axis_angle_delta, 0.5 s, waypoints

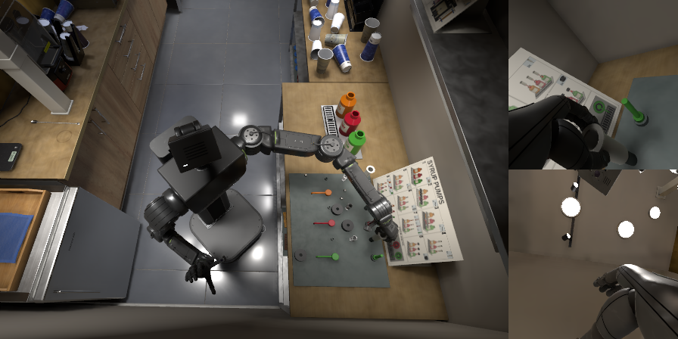R 353 -245 372, 80 -18 57, -57 3 82, 81, tips 13 -10 103, 18 89 104, 3 90 105, -11 90 102, -24 88 86. L 687 390 126, 0 0 -100, -98 -18 0, 23, tips 13 -21 104, 20 -56 105, 5 -57 105, -8 -34 54, -18 -33 49. Base. Camera 480 -138 1275, -31 28 -91, 69 73 -1

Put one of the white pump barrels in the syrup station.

right position: 0.0 0.0 0.0; thumb: 0.0 0.0 0.0; index: 0.0 0.0 0.0; middle: 0.0 0.0 0.0; ring: 0.0 0.0 0.0; little: 0.0 0.0 0.0
left position: 0.0 -0.1 4.0; rotation: -0.86 0.50 -0.02 0.5; gripper: 0.7; thumb: 0.1 -1.7 -0.5; index: -0.1 0.9 -0.2; middle: 0.0 1.0 -0.3; ring: 0.0 0.0 -0.3; little: 0.1 0.0 -0.4
base: 0.0 0.0 0.0
